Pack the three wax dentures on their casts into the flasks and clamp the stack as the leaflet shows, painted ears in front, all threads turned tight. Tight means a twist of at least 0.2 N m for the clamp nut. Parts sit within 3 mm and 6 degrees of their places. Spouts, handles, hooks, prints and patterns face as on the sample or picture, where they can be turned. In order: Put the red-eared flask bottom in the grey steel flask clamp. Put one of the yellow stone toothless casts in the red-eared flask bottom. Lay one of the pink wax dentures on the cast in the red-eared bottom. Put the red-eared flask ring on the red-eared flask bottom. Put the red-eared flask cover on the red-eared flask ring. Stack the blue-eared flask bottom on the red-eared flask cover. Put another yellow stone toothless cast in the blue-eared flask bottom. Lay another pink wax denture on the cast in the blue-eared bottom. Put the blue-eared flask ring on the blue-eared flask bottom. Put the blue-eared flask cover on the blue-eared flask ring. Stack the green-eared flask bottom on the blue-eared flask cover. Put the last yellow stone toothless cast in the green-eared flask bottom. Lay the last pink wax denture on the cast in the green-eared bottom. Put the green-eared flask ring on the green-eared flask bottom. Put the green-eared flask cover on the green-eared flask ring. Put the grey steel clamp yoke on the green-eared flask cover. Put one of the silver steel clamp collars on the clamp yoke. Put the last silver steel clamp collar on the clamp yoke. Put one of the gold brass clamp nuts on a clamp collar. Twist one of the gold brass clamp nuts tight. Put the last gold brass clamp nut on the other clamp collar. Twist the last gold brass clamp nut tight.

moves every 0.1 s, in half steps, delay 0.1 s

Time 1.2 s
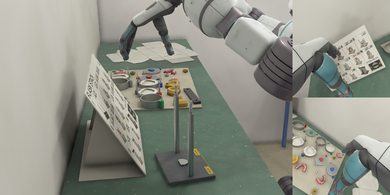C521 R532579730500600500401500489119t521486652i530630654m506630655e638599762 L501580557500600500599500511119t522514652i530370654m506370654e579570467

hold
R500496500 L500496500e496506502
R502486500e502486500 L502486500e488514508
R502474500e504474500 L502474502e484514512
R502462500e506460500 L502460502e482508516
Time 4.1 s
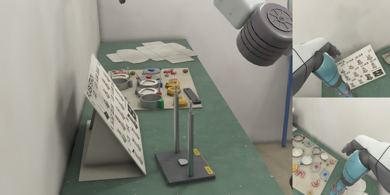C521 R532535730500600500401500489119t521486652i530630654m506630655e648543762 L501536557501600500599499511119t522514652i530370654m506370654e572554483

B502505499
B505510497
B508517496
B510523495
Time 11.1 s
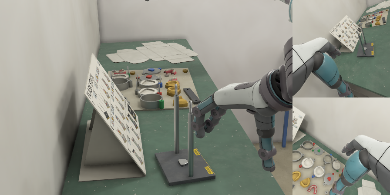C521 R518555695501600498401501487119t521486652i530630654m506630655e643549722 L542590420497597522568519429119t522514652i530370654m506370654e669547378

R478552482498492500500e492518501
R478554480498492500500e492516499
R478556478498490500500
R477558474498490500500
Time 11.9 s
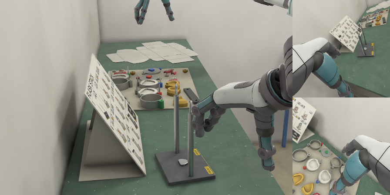C521 R509578685502600495404500473119t521486652i530630654m506630655e638557722 L541590420497597522568519429119t522514652i530370654m506370654e669547378

R478558462500488502500e482512498
R480552464500488500500e482506498 Le500496502
R482554464500488500500e484504500
R484552457498488502500e480506496
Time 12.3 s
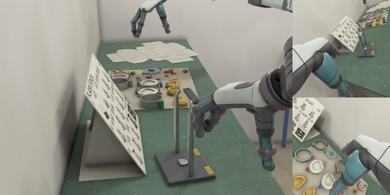C521 R505590678502600496406500465119t521486652i530630654m506630655e634559721 L541590420497597522568519429119t522514652i530370654m506370654e669547378

R484548457500488502500e480504498
R488550461500488500500e478502496
R489544465500488502500e484500498
R491542465500490502500e482502496
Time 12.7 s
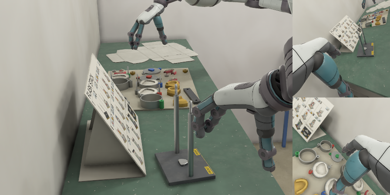C521 R502600669501600496410500457119t521486652i530630654m506630655e630561720 L541590420497597522568519429119t522514652i530370654m506370654e669547378

R493540467502490500500e484500498
R493536469502490500500e484494498
R493532473500492502500e488496497
R495530474500492502500e488498497
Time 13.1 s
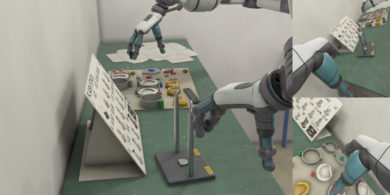C521 R500608662501600497413500450119t521486652i530630654m506630655e626560719 L541590420497597522568519429119t522514652i530370654m506370654e669547378

R498528478502492502500e488498497
R498526480502492500500e488496497
R496522482502494500500e488496497
R496518484502496502500e492492499
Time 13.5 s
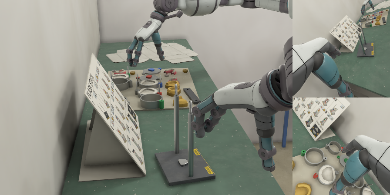C521 R499614657501600499416500445119t521486652i530630654m506630655e623560719 L541590420497597522568519429119t522514652i530370654m506370654e669547378

R499518488500496502500
R501514490500496500500
R501512492500496500500
R499510494
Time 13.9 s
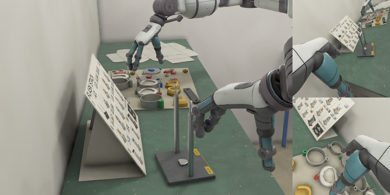C521 R499618655500600499418500443119t521486652i530630654m506630655e622559718 L541590420497597522568519429119t522514652i530370654m506370654e669547378

R500506496502498500500
R500504496e498492500
hold
R500498500
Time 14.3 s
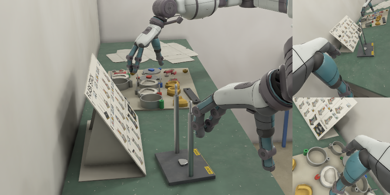C521 R499619654500600500419500442119t521486652i530630654m506630655e621559718 L541590420497597522568519429119t522514652i530370654m506370654e669547378

hold
hold
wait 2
R500510500t500503501i500497501m500497500
R500524500t500506501i500493501m500493500
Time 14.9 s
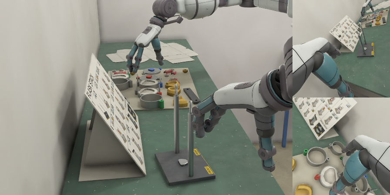C521 R499619654500600500419500442119t521486652i530630654m506630654e621558718 L541590420497597523568519429119t522514652i530370654m506370654e669547378

R498540502t500509501i500491501m500490500
R498550504t500504500i500496500m500495500
R498558504500502502500t500502500m500499500
R500558502t500508501i500496500m500498500
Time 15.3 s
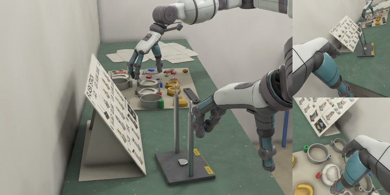C521 R498628655500600500419500442106t522494653i530621655m506621654e620560718 L541590420497597522568519429119t522514652i530370654m506370654e669547378

R500556502t500502500i500499500m500498500
R498554502t500503500i500499500
R498556502t500498500
R500554502
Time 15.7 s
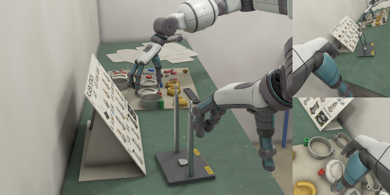C521 R498640655499600501418500443101t522499653i530619655m506620654e619562717 L541590420497597522568519429119t522514652i530370654m506370654e669547378

R500542500
R500528500
R500512500
hold
